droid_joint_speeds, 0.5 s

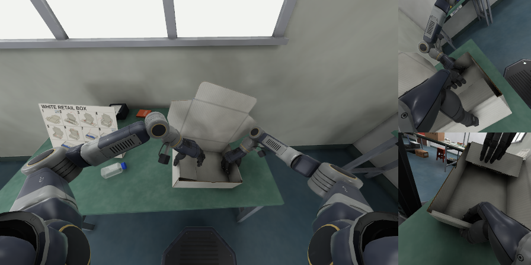R joints 41 59 -93 55 110 -84 -78, 425 -168 790, -39 2 -92, -8 100 5, 6, tips 14 40 124, 21 60 124, 4 63 124, -12 66 121, -27 67 109. L joints 39 70 -86 104 84 -72 -22, 391 45 940, -5 12 -99, -9 99 13, 85, tips 15 9 123, 21 -90 125, 4 -91 125, -13 -91 122, -28 -92 108. Torso joints 592. Base. Head 0 48. Camera 112 1 1452, 67 0 -75, 0 -100 0

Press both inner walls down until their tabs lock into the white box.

[0.00, 0.01, 0.00, -0.01, 0.01, -0.01, 0.00, 1.00, 0.000, 0.000, 0.000, 0.001, 0.001, 0.001, 0.001, 0.002, 0.000, 0.000, 0.000, 0.000, 0.000, 0.000, 0.000, -1.00, 0.32, -0.03, -0.44, -0.02, -0.32, 0.62, 0.35, -0.001, -0.007, 0.005, 0.000, 0.014, 0.002, -0.001, 0.006, 0.000, 0.000, 0.014, 0.000, 0.000, 0.012, 0.002, -0.003, 0.000, 0.000, 0.000, 0.00, 0.00]
